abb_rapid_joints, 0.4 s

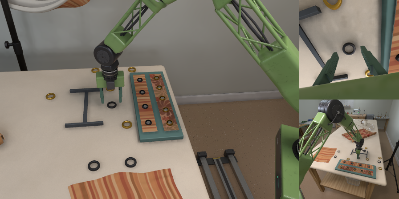R joints 0 43 100 0 37 62, 881 0 28, 0 0 -100, -88 -47 0, 65. Torso joints 666. Base. Camera 436 830 784, 24 -74 -62, -94 -34 4
MoveAbsJ [0.0,43.2,99.6,0.0,37.2,62.2], vmax, fine, tool0;
g_MoveTo 64.9;
Set_torso [665.8];
Set_base [0.0,0.0,0.0];

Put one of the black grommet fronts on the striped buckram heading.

MoveAbsJ [0.0,44.4,100.2,0.0,35.4,62.2], vmax, fine, tool0;
g_MoveTo 52.1;
